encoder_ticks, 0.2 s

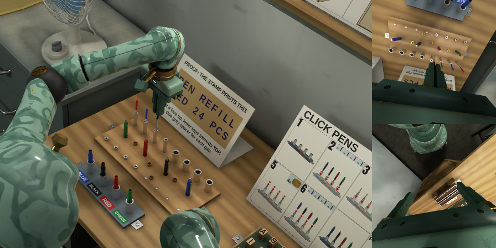R joints 127 12 -97 113 144 -95 125, 349 7 243, 0 0 -100, 0 100 0, 110. L joints 51 80 -24 85 132 -138 82, 419 582 193, 0 2 -100, -50 87 1, 4. Torso joints 291. Base. Camera 166 -478 1159, 22 70 -68, 97 -21 10
3497,2188,942,3331,3685,970,3467,110,2629,2955,1780,3018,3547,480,2975,4,291,0,0,2048

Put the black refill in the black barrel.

3497,2190,942,3332,3684,970,3467,110,2516,3170,1741,3181,3598,733,2890,0,291,0,0,2048
